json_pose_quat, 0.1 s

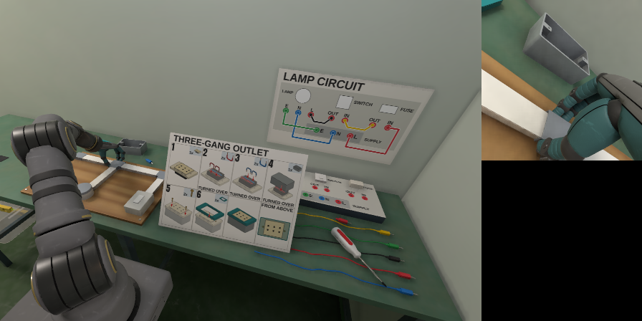R 522 340 32, 0 -7 -100, 96 -26 2, 29, tips 13 16 105, 17 55 105, 3 59 105. Base. Camera -76 -296 600, 80 15 -58, 23 -97 8
{"arm": {"position": [0.522, 0.340, 0.032], "rotation": [0.031, 0.794, 0.607, -0.020], "gripper": 0.029, "thumb": [0.013, 0.016, 0.105], "index": [0.017, 0.055, 0.105], "middle": [0.003, 0.059, 0.105]}, "base": [0.000, 0.000, 0.000]}

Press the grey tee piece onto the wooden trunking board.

{"arm": {"position": [0.522, 0.340, 0.023], "gripper": 0.014, "thumb": [0.014, 0.038, 0.099], "index": [0.017, 0.043, 0.102], "middle": [0.004, 0.051, 0.102]}}
